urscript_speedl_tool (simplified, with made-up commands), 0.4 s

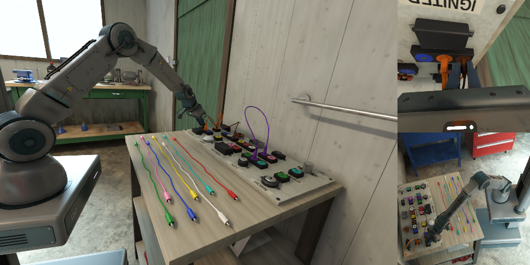R 37 266 969, 46 78 42, -66 0 75, 12. Base. Camera 318, 2 31 95, 100 -7 0

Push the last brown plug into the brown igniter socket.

speedl(in_tool([-0.001, 0.000, -0.001, 0.00, 0.00, 0.00]), a=5)
rq_move(205)
set_base([0.000, 0.000, 0.000])
